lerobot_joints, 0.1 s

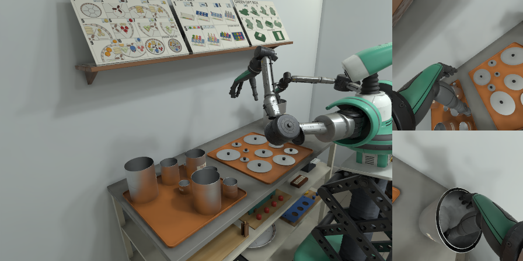R joints 106 43 -91 79 -111 77 -134, 647 -246 181, -10 -7 -99, 98 -18 -9, 96, tips 23 -2 126, 23 116 120, 5 112 126, -13 100 117, -19 34 62. L joints 98 69 -40 106 82 -108 30, 446 341 395, 0 0 -100, -100 0 0, 96, tips 15 12 123, 21 -106 124, 4 -106 125, -13 -107 122, -28 -104 102. Torso joints 238. Base. Camera -227 1187 664, 73 -58 -37, -64 -76 -7
{"right_j1.pos": 105.6, "right_j2.pos": 42.6, "right_j3.pos": -90.6, "right_j4.pos": 78.7, "right_j5.pos": -111.5, "right_j6.pos": 77.0, "right_j7.pos": -133.6, "right_grip.pos": 100, "right_thumb_x.pos": 23.1, "right_thumb_y.pos": -1.8, "right_thumb_z.pos": 126.0, "right_index_x.pos": 23.0, "right_index_y.pos": 115.6, "right_index_z.pos": 119.8, "right_middle_x.pos": 4.9, "right_middle_y.pos": 111.6, "right_middle_z.pos": 125.6, "right_ring_x.pos": -12.9, "right_ring_y.pos": 100.4, "right_ring_z.pos": 117.5, "right_little_x.pos": -18.5, "right_little_y.pos": 33.9, "right_little_z.pos": 62.4, "left_j1.pos": 98.5, "left_j2.pos": 69.2, "left_j3.pos": -40.5, "left_j4.pos": 105.6, "left_j5.pos": 82.1, "left_j6.pos": -107.6, "left_j7.pos": 29.9, "left_grip.pos": 100, "left_thumb_x.pos": 15.0, "left_thumb_y.pos": 12.0, "left_thumb_z.pos": 123.1, "left_index_x.pos": 21.1, "left_index_y.pos": -105.7, "left_index_z.pos": 124.2, "left_middle_x.pos": 4.0, "left_middle_y.pos": -106.2, "left_middle_z.pos": 125.3, "left_ring_x.pos": -12.5, "left_ring_y.pos": -106.9, "left_ring_z.pos": 121.5, "left_little_x.pos": -28.1, "left_little_y.pos": -104.4, "left_little_z.pos": 102.2, "t1.pos": 238.3, "forward.pos": 0.0, "left.pos": 0.0, "turn_left.pos": 0.0}

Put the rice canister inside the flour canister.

{"right_j1.pos": 104.9, "right_j2.pos": 43.1, "right_j3.pos": -90.9, "right_j4.pos": 79.5, "right_j5.pos": -112.1, "right_j6.pos": 76.2, "right_j7.pos": -132.8, "right_grip.pos": 100, "right_thumb_x.pos": 25.2, "right_thumb_y.pos": -32.4, "right_thumb_z.pos": 113.0, "right_index_x.pos": 22.4, "right_index_y.pos": 124.4, "right_index_z.pos": 115.0, "right_middle_x.pos": 4.4, "right_middle_y.pos": 127.9, "right_middle_z.pos": 118.7, "right_ring_x.pos": -12.9, "right_ring_y.pos": 100.6, "right_ring_z.pos": 117.4, "right_little_x.pos": -19.0, "right_little_y.pos": 33.7, "right_little_z.pos": 62.6, "left_j1.pos": 98.4, "left_j2.pos": 69.4, "left_j3.pos": -40.4, "left_j4.pos": 105.7, "left_j5.pos": 82.2, "left_j6.pos": -107.6, "left_j7.pos": 29.9, "left_grip.pos": 100, "left_thumb_x.pos": 15.0, "left_thumb_y.pos": 12.0, "left_thumb_z.pos": 123.1, "left_index_x.pos": 21.1, "left_index_y.pos": -105.7, "left_index_z.pos": 124.2, "left_middle_x.pos": 4.0, "left_middle_y.pos": -106.2, "left_middle_z.pos": 125.3, "left_ring_x.pos": -12.5, "left_ring_y.pos": -106.9, "left_ring_z.pos": 121.5, "left_little_x.pos": -28.1, "left_little_y.pos": -104.4, "left_little_z.pos": 102.2, "t1.pos": 238.5, "forward.pos": 0.0, "left.pos": 0.0, "turn_left.pos": 0.0}
